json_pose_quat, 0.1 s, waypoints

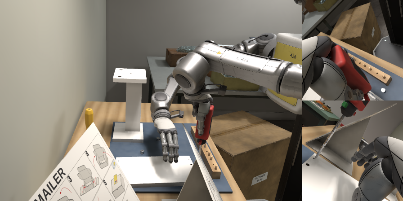R 612 192 66, 1 47 -88, -1 88 47, 99, tips 9 -7 132, 25 109 135, 7 108 136, -11 109 131. L 525 249 208, -8 5 -100, 50 87 0, 35, tips 14 -25 133, 24 -76 135, 4 -76 135, -11 -47 60. Base. Camera 805 1023 590, -13 -93 -35, -99 12 6
{"right": {"position": [0.612, 0.192, 0.066], "rotation": [0.003, -0.002, 0.970, 0.243], "gripper": 0.099, "thumb": [0.009, -0.007, 0.132], "index": [0.025, 0.109, 0.135], "middle": [0.007, 0.108, 0.136], "ring": [-0.011, 0.109, 0.131]}, "left": {"position": [0.525, 0.249, 0.208], "rotation": [0.043, -0.259, -0.965, -0.013], "gripper": 0.035, "thumb": [0.014, -0.025, 0.133], "index": [0.024, -0.076, 0.135], "middle": [0.004, -0.076, 0.135], "ring": [-0.011, -0.047, 0.060]}, "base": [0.000, 0.000, 0.000]}

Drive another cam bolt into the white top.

{"right": {"position": [0.611, 0.193, 0.055], "rotation": [-0.003, -0.001, 0.966, 0.257], "gripper": 0.104, "thumb": [0.007, -0.018, 0.129]}, "left": {"position": [0.525, 0.251, 0.207], "rotation": [0.047, -0.259, -0.965, -0.014], "gripper": 0.021, "thumb": [0.030, -0.072, 0.110], "index": [0.023, -0.051, 0.127], "middle": [0.005, -0.050, 0.123]}, "base": [0.000, -0.001, 0.000]}
